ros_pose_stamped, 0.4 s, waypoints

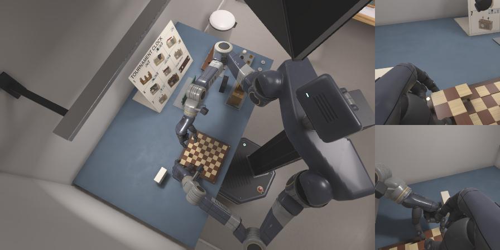R 434 -103 212, -20 62 -76, 95 30 0, 20, tips 15 23 124, 15 71 126, 6 43 74, -10 40 66, -21 39 60. L 473 -45 60, -37 -44 -82, -78 62 1, 28, tips 15 -17 124, 14 -75 125, 6 -45 63, -10 -42 56, -22 -42 51. Base. Camera 538 155 1208, -11 -33 -94, -97 24 2
right_pose: {position: {x: 0.4337, y: -0.1032, z: 0.2121}, orientation: {x: -0.555, y: -0.757, z: -0.203, w: 0.278}}
right_gripper: {position: 0.0195}
right_thumb: {thumb_x: 0.0150, thumb_y: 0.0228, thumb_z: 0.1244}
right_index: {index_x: 0.0149, index_y: 0.0712, index_z: 0.1256}
right_middle: {middle_x: 0.0064, middle_y: 0.0435, middle_z: 0.0744}
right_ring: {ring_x: -0.0102, ring_y: 0.0398, ring_z: 0.0655}
right_little: {little_x: -0.0211, little_y: 0.0386, little_z: 0.0598}
left_pose: {position: {x: 0.4731, y: -0.0455, z: 0.0600}, orientation: {x: 0.415, y: -0.859, z: 0.126, w: 0.274}}
left_gripper: {position: 0.0282}
left_thumb: {thumb_x: 0.0147, thumb_y: -0.0166, thumb_z: 0.1243}
left_index: {index_x: 0.0142, index_y: -0.0750, index_z: 0.1252}
left_middle: {middle_x: 0.0065, middle_y: -0.0447, middle_z: 0.0626}
left_ring: {ring_x: -0.0097, ring_y: -0.0422, ring_z: 0.0560}
left_little: {little_x: -0.0219, little_y: -0.0417, little_z: 0.0511}
base: {forward: 0.0000, left: 0.0000, turn_left: 0.000}

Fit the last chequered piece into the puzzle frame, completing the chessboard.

right_pose: {position: {x: 0.4331, y: -0.1030, z: 0.2125}, orientation: {x: -0.555, y: -0.757, z: -0.204, w: 0.278}}
right_gripper: {position: 0.0196}
right_thumb: {thumb_x: 0.0149, thumb_y: 0.0224, thumb_z: 0.1248}
right_index: {index_x: 0.0149, index_y: 0.0715, index_z: 0.1253}
right_middle: {middle_x: 0.0064, middle_y: 0.0436, middle_z: 0.0746}
right_ring: {ring_x: -0.0103, ring_y: 0.0399, ring_z: 0.0650}
right_little: {little_x: -0.0207, little_y: 0.0386, little_z: 0.0598}
left_pose: {position: {x: 0.4743, y: -0.0519, z: 0.0442}, orientation: {x: 0.406, y: -0.863, z: 0.121, w: 0.274}}
left_gripper: {position: 0.0132}
left_thumb: {thumb_x: 0.0160, thumb_y: -0.0378, thumb_z: 0.1203}
left_index: {index_x: 0.0168, index_y: -0.0555, index_z: 0.1213}
left_middle: {middle_x: 0.0065, middle_y: -0.0447, middle_z: 0.0625}
left_ring: {ring_x: -0.0098, ring_y: -0.0416, ring_z: 0.0565}
left_little: {little_x: -0.0216, little_y: -0.0417, little_z: 0.0511}
base: {forward: -0.0001, left: 0.0000, turn_left: 0.000}
